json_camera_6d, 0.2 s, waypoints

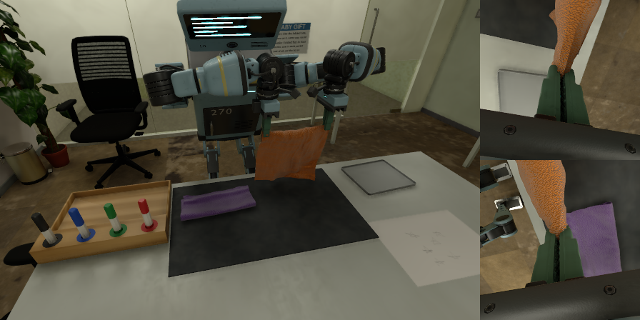R 86 -92 804, 2 84 55, 17 54 -83, 3. L 301 -119 840, 2 83 56, -19 -54 82, 3. Base. Camera 1351, -2 -83 -55
{"right": {"position": [0.086, -0.092, 0.804], "rotation": [0.985, -0.106, 0.133, 0.169, 0.536, -0.827], "gripper": 0.003}, "left": {"position": [0.301, -0.119, 0.840], "rotation": [-0.981, 0.125, -0.146, -0.190, -0.542, 0.819], "gripper": 0.003}, "base": [0.000, 0.000, 0.000]}

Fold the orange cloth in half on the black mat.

{"right": {"position": [0.091, -0.057, 0.794], "rotation": [0.984, -0.111, 0.140, 0.178, 0.535, -0.826], "gripper": 0.005}, "left": {"position": [0.306, -0.084, 0.830], "rotation": [-0.982, 0.124, -0.146, -0.190, -0.540, 0.820], "gripper": 0.005}, "base": [0.000, 0.000, 0.000]}
